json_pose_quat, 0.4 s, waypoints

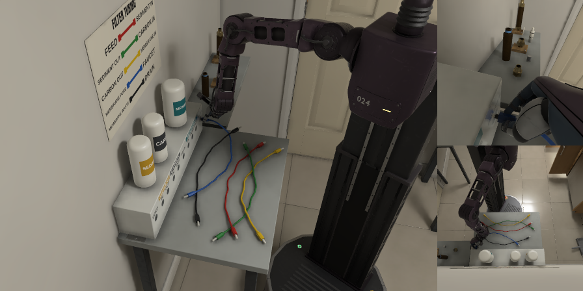R 102 -614 902, 29 -45 -84, -92 -37 -13, 1, tips 8 31 103, 13 51 105, 5 38 52, -9 36 47, -18 35 43. Base. Camera 984 239 1851, -56 -49 -67, -66 75 0
{"arm": {"position": [0.102, -0.614, 0.902], "rotation": [0.102, 0.786, -0.552, 0.259], "gripper": 0.001, "thumb": [0.008, 0.031, 0.103], "index": [0.013, 0.051, 0.105], "middle": [0.005, 0.038, 0.052], "ring": [-0.009, 0.036, 0.047], "little": [-0.018, 0.035, 0.043]}, "base": [0.000, 0.000, 0.000]}

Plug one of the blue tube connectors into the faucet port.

{"arm": {"position": [0.100, -0.614, 0.903], "rotation": [0.103, 0.786, -0.551, 0.262], "gripper": 0.000, "thumb": [0.008, 0.030, 0.103], "index": [0.013, 0.052, 0.105], "ring": [-0.009, 0.036, 0.046]}}
